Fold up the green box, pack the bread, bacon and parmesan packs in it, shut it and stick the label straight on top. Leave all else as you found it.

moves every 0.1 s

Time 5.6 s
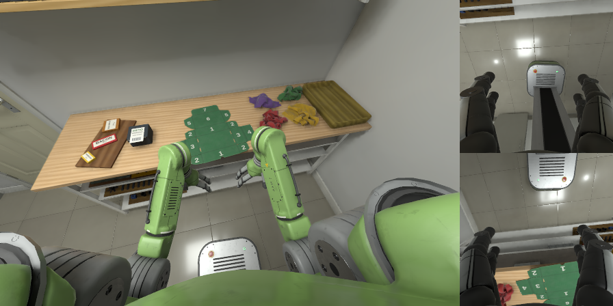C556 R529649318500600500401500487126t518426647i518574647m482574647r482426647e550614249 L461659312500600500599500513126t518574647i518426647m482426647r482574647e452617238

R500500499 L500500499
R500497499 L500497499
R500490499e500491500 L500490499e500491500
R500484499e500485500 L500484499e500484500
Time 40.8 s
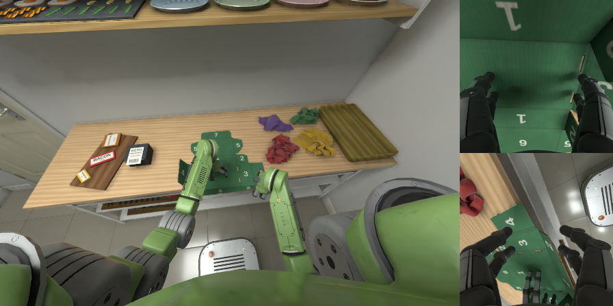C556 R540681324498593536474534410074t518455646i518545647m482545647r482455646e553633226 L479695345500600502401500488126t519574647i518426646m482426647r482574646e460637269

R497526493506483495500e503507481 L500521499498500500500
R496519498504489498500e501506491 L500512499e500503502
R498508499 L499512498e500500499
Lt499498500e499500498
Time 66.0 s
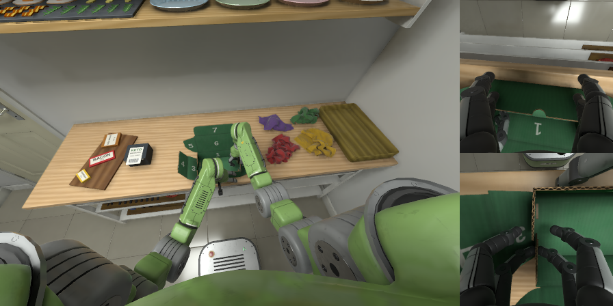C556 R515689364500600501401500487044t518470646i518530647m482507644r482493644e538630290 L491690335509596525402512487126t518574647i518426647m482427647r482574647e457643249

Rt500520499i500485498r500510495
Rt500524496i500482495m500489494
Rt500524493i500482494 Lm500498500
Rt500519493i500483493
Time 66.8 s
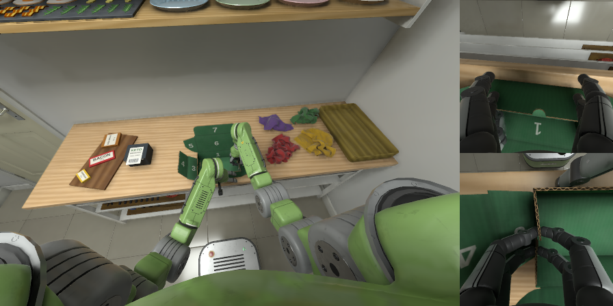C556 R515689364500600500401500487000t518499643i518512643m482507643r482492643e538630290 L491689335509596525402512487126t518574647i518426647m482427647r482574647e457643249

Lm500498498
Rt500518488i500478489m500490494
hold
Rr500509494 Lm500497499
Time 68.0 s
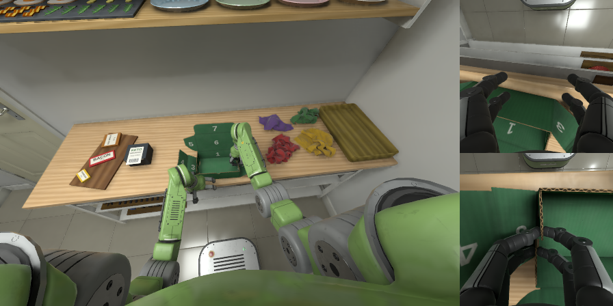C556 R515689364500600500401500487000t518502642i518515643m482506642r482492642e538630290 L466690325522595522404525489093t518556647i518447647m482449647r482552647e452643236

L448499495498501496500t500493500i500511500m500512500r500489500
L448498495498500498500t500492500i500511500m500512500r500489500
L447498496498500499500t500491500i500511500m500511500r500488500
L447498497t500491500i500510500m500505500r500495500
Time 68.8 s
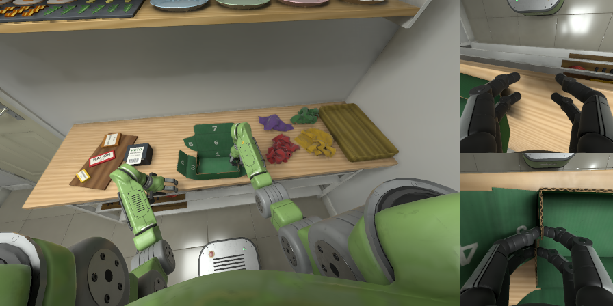C556 R515689364500600500401500487000t518502642i518515643m482506642r482492642e538630290 L423688323529594518406531489054t518537647i518467647m482467647r482533647e446641247

L473495526497501498500t500496500i500500499m500499500r500499500
L485493540496501498500i500494501m500494501r500505501
L493492548495502497500
L497491551495502497500
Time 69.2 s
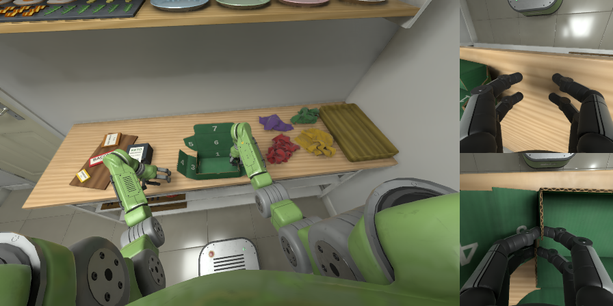C556 R515689364500600500401500487000t518502642i518515643m482506642r482492642e538630290 L415686337534593512407535490048t518532647i518469646m482469646r482531646e435635265

L498491548496501497500
L500493530498501498500
hold
L502499499
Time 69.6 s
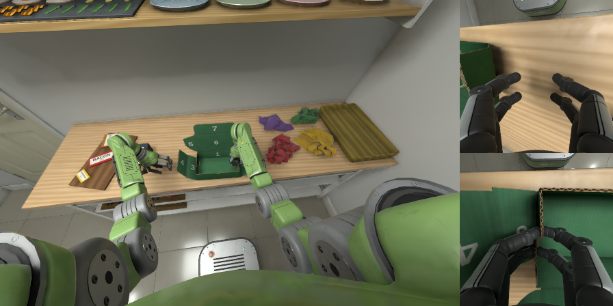C556 R515689363500600500401500487000t518502642i518515643m482506642r482492642e538630288 L414684350537593507408538490049t518533647i518467647m482467646r482533647e429628278

hold
hold
L506497503501501500500
L513492509501502500500
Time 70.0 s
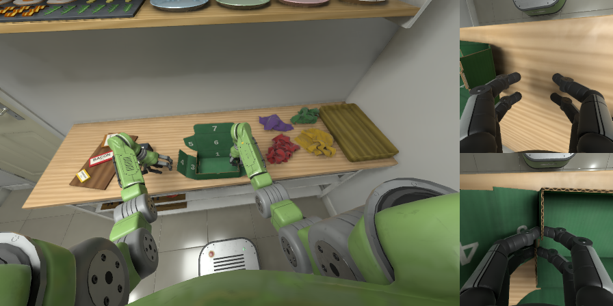C556 R515689363500600500401500487000t518502642i518515643m482506642r482492642e538630289 L415684351537593507408538491049t518533647i518467647m482467646r482533647e429629279

L523486509502501501500
L530482505502500502500
L534481501502500503500
L535481501501500504500
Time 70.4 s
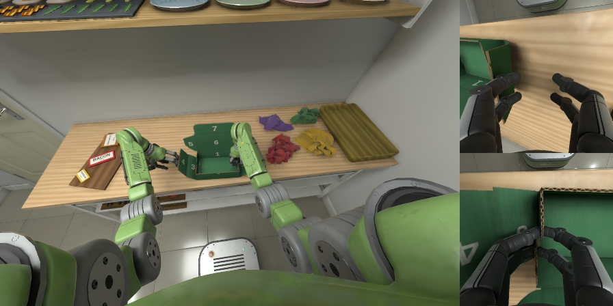C556 R515689363500600500401500487000t518502642i518515643m482506642r482492642e538630289 L426677354535593509407535492049t518533647i518467647m482467646r482533647e435629277

L537484501501499504500
L538488502501499504500
L538492502500500504500
L538496502499500505500
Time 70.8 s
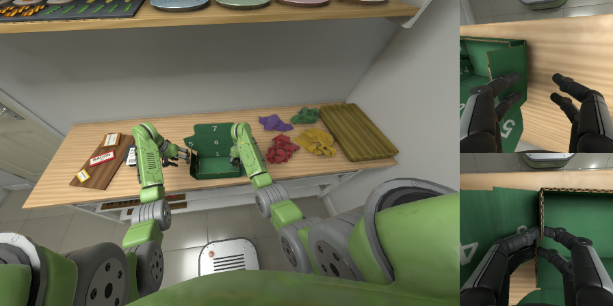C556 R515689363500600500401500487000t518502642i518515643m482506642r482492642e538630289 L441672355528595511405529492049t518533647i518467647m482467646r482533647e442631276

L539501503498501508500
L539506503497501511500
L534515502496501512500
L528523501495500513500
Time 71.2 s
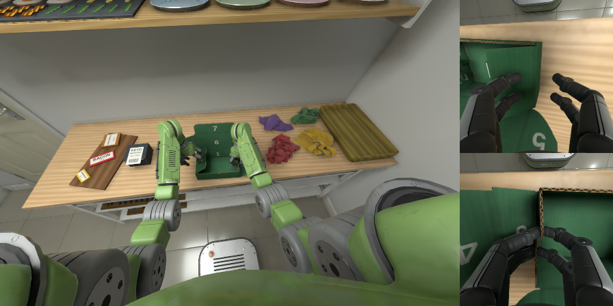C556 R515689363500600500401500487000t518502642i518515643m482506642r482492642e538630289 L456675356514599506401515492047t518533647i518470646m482467646r482533647e450631277

L521531501495500512500i500496501
L515534500496500510500i500494501
L508525499498500506500
L502511499i500497501
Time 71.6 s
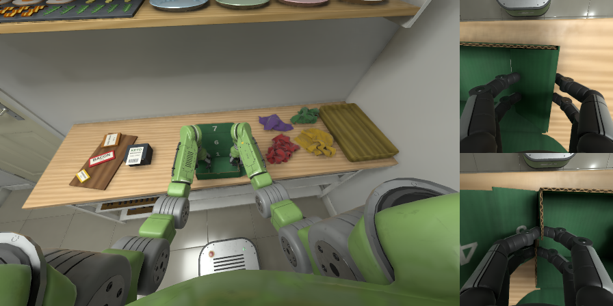C556 R514689363500600500401500487000t518502642i518515643m482506642r482492642e537630289 L462687357500600500400500491051t518533647i518466647m482467646r482533647e455631280

Li500500501
L499499499500500500500i500501500
Li500502499
hold
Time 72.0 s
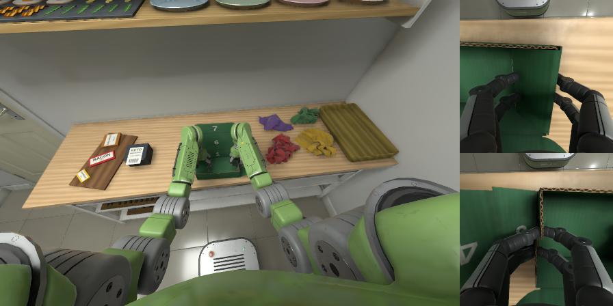C556 R515689363500600500401500487000t518502642i518515643m482506642r482492642e538630289 L462688357500600500400500491052t518533647i518466647m482466646r482533647e456632280

Lm500501501
hold
hold
Lm500501500
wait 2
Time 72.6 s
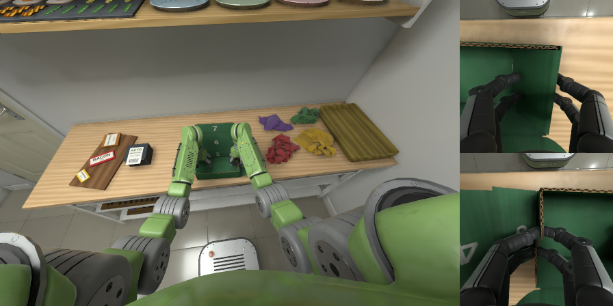C556 R515689363500600500401500487000t518502642i518515643m482506642r482492642e538630289 L462688357500600500400500491050t518533647i518467646m482467647r482533647e456632280

L498502499t500495500i500504500r500496500
L497504499r500495500
L497506499t500498500i500505500r500495500
L497506500t500501500i500499500r500495500
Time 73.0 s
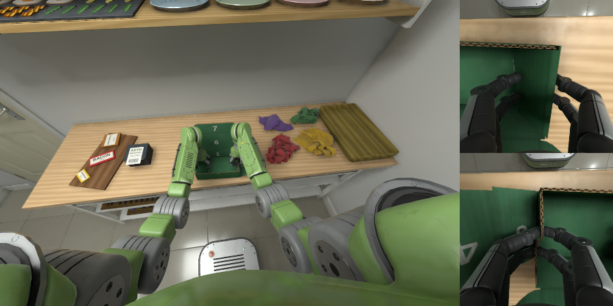C556 R515689363500600500401500487000t518502642i518515643m482506642r482492642e538630289 L461689357500600500400500491045t518530647i518469646m482467647r482529647e455632280

L497506500t500499500i500501500r500499500
L497506500t500492498i500509498m500510498r500492498
L497506499
L497506499t500493498m500509498r500492498
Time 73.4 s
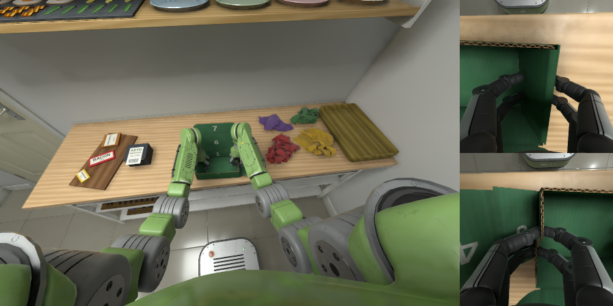C556 R515689363500600500401500487000t518502642i518515643m482506642r482492642e538630289 L460692357500600500400500491035t518525646i518474645m482473646r482524645e455632280

L497504499t500495499i500508499m500508499r500493499
L497502499t500494499i500509498m500508498r500491498
L497501499t500493499i500509498m500509498r500491498
Lt500493499i500510498m500510498r500490498
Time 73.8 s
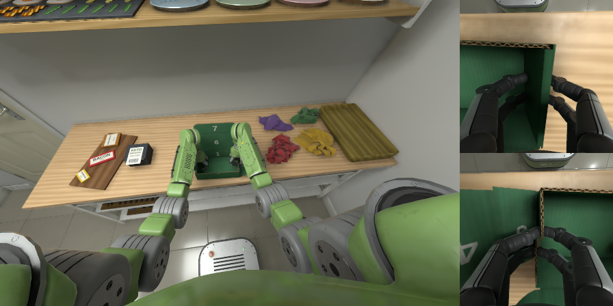C556 R515689363500600500401500487000t518502642i518515643m482506642r482492642e538630289 L458693357500600500400500491023t518519645i518480645m482479645r482518644e454632280

L498500499t500493499i500511498m500510498r500489498
L498500499t500492498i500511497m500511497r500489497
L497500499t500492497i500512496m500512496r500488496
L497501499t500492497i500514495m500514495r500487495
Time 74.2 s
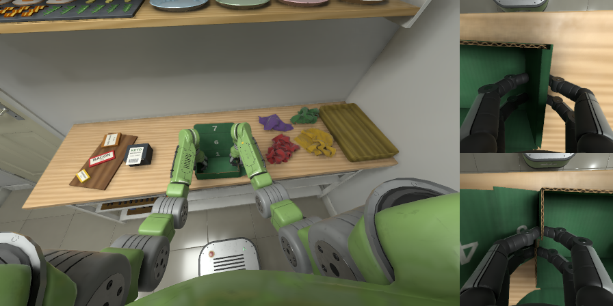C556 R515689363500600500401500487000t518502642i518515643m482506642r482492642e538630289 L458693357500600500400500491019t518517645i518481645m482480645r482516644e454632280

L498503499t500491497i500515494m500515495r500486495
L499505498t500491497i500517494m500516495r500486495
L499505498t500490496i500518493m500518494r500485494
Lt500489496i500519493m500519493r500483494
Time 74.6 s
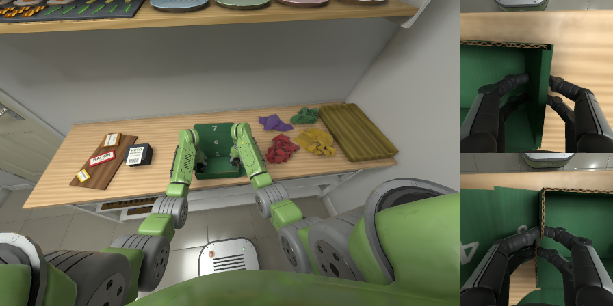C556 R514689364500600500401500487000t518502642i518515643m482506642r482492642e537630290 L457693358500600500400500491018t518516645i518482644m482481645r482515644e454632280

Lt500488495i500520492m500520492r500482493
Lt500487495i500521492m500521492r500481492
Li500522490m500522491r500480491
L499501498t500486494i500523490m500523491r500479491
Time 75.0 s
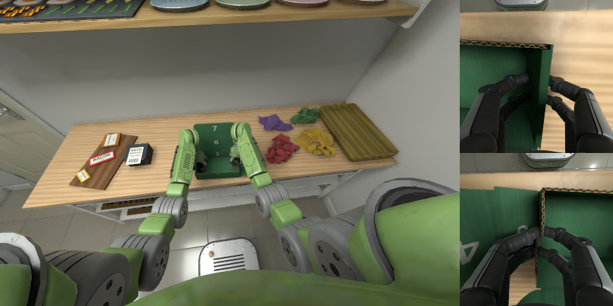C556 R514689364500600500401500487000t519502642i518515643m482506642r482492642e537630290 L457693358500600500400500491017t518516645i518482644m482481645r482515644e454632280

L499497498t500485494i500524490m500524490r500478490
L499496499t500485493i500524489m500524489r500477489
L500496499
Lt500489495i500517491m500517492r500481491
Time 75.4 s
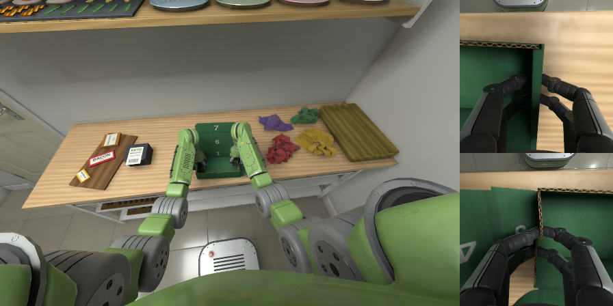C556 R515689363500600500401500487000t518502642i518515643m482506642r482492642e538630289 L457692357500600500400500491004t518510642i518490642m482489642r482509642e454632280

Lt500488494i500519490m500518491r500480490
Li500520490m500519491r500479489
Lt500487494i500521489m500520490r500478488
Lt500486493i500522488m500521489r500477487
Lt500485492i500523487m500522488r500476486
Lt500484492i500524486m500523487r500475486
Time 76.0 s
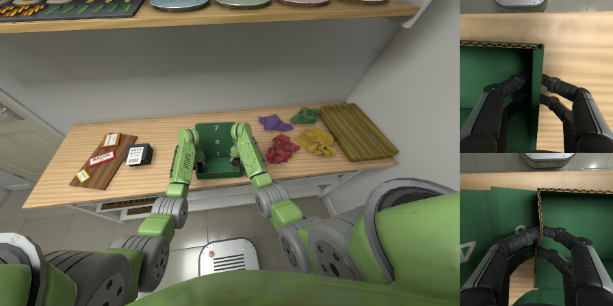C556 R515689363500600500401500487000t518502642i518515643m482506642r482492642e538630289 L457692357500600500400500491003t518510643i518490642m482490643r482509642e454632280

L501497499t500484491m500524486r500474485
L501496499t500483491i500526485m500525486r500473484
L500496499t500482490i500527484m500526485r500472483
L500498499i500528483m500527484
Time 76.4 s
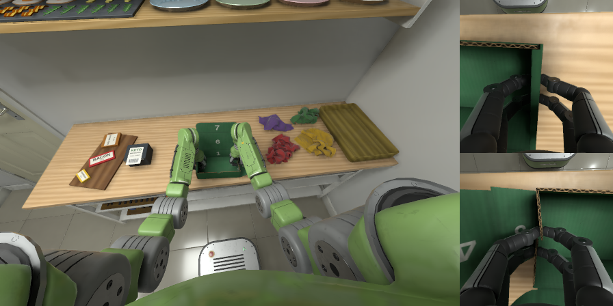C556 R515689363500600500401500487000t518502642i518515643m482506642r482492642e538630289 L457691357500600500400500491003t518509643i518490642m482490643r482509642e454632280

Lt500481489i500529482m500528483r500471482
Li500530481m500529482r500470481
Lt500480488i500530480m500529481r500469480
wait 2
L501502499t500483490i500527483m500527484r500473483
L501504499t500489494i500520489m500519490r500480490
L501505499t500495498i500512495m500510496r500489495
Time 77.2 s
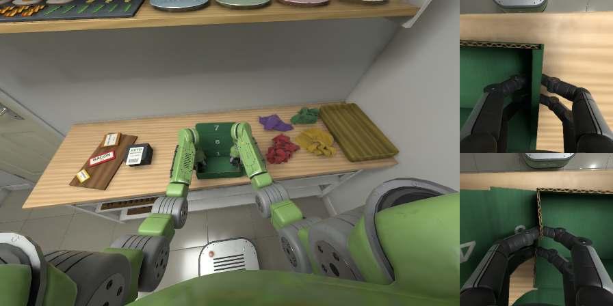C556 R515689363500600500401500487000t518502642i518515643m482506642r482492642e538630289 L457692357500600500400500491003t518510642i518490642m482490642r482509642e454632280

L500505499t500498499i500507497m500505498r500493497
L500506498t500499500i500503498m500502499r500496498
L500506499t500501500i500501499m500499500r500498499
L500508498t500502501i500499500m500498501r500500501
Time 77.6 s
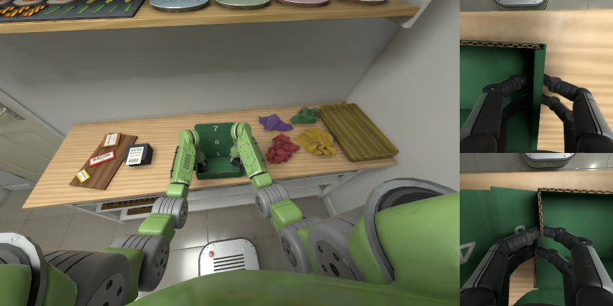C556 R515689363500600500401500487000t518502642i518515643m482506642r482492642e538630289 L457694358500600500400500491006t518512643i518489642m482488643r482510642e454633280

L500509498t500502501i500498501m500497501r500501501
L500506499t500498501i500501501m500501501r500498501
Lm500502500r500496500
hold
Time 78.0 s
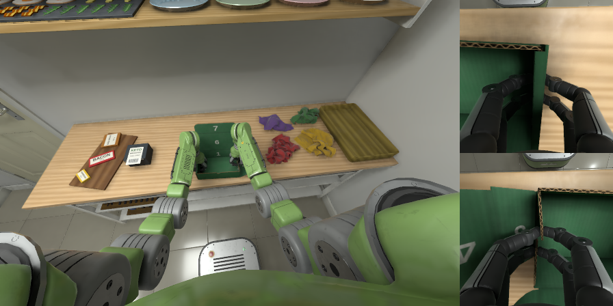C556 R515689363500600500401500487000t518502642i518515643m482506642r482492642e538630289 L457696357500600500400500491008t518512645i518488643m482487644r482511644e454633280

Lt500497500i500503500m500503500r500495499
Rt500513491i500483492m500493496r500507496 Lt500494498i500507498m500507498r500492497
Rt500505497i500494498m500498499r500503499 L501499499t500484493i500521490m500521490r500478489
Rt500499500i500500501m500501500r500499500 L500498499t500475485i500534478m500534478r500465477
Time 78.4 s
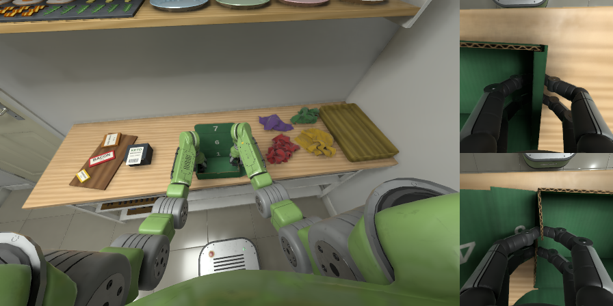C556 R515689363500600500401500487000t518502643i518515643m482506642r482491642e538630289 L457696357500600500400500491004t518510645i518490644m482489644r482510644e454633280

Rt500499500i500501500m500501500r500499500 Lt500473482i500537474m500537474r500462472
R501496499501501500500t500499500i500501500m500502500r500498500 L500498499r500463473
R504479496505503502500t500498500i500502500m500502500r500498500 Lt500474483
R511462494509504505500t500492500i500506500m500507501r500494501e511500479 Lr500464474e500500502
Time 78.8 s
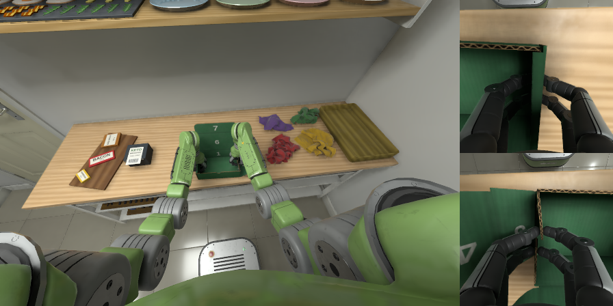C556 R515688363500600501401500488002t518499643i518517644m482508642r482489642e538631287 L457696357500600500400500491002t518509644i518490643m482489644r482508644e454633279

R527463494508503508500t500478502i500514502m500515503r500485503
R543473497504502509500t500474503i500519502m500521504r500479504
R553482500502501509500t500478503i500518502m500520503r500480503
R556485502501500508500t500488502i500510501m500512502
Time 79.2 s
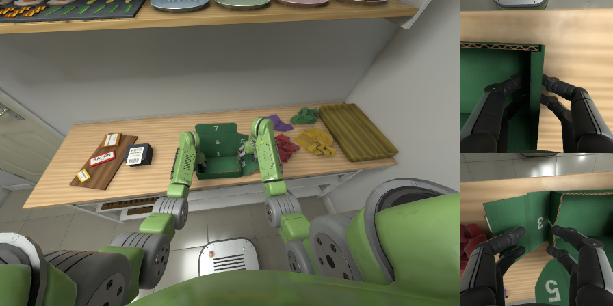C556 R530674363487598511401488492045t518473646i518535646m482528646r482470646e546631281 L457696357500600500400500491002t518509644i518490643m482490644r482508644e454633280

R556487502500500508500t500494500i500503500r500495500
R554490501499500509500i500499500r500501500
R549504502498500510500i500497500
R542520504496499510500i500496500
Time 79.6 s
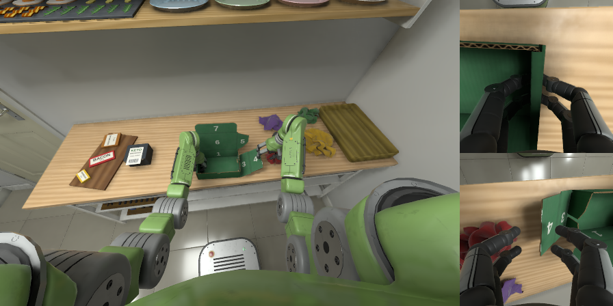C556 R552671363473596510404474492054t518467646i518537647m482533647r482466646e556629283 L457696357500600500400500491002t518509644i518490643m482489644r482508644e454633280

R527535506494498509500i500496500
R511540505492498507500i500497500
R501528502494499504500
R499510500
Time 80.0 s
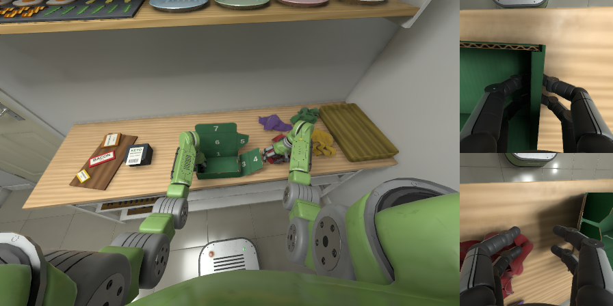C556 R558685365462593500408462493050t518467646i518534647m482533647r482467646e561628290 L457696357500600500400500491002t518509644i518490643m482489644r482508644e453633279

R498500499501500500500
hold
hold
hold
